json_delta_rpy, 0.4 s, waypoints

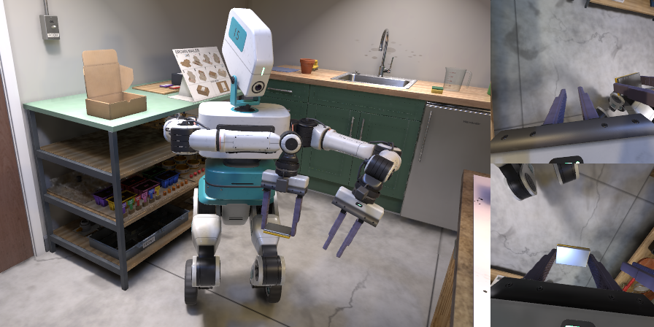R 446 82 725, 16 -7 -98, 43 90 0, 79. L 531 224 710, 5 -37 -93, -48 -82 30, 30. Base. Camera 1395 -135 1307, -92 10 -37, 9 99 5

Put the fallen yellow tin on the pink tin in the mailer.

{"right": {"position": {"x": 0.0, "y": 0.0, "z": 93.7}, "grip": 0.54}, "left": {"position": {"x": 0.3, "y": 0.0, "z": 93.7}}, "base": {"forward": -0.2, "left": 0.1, "turn_left": 0.0}}
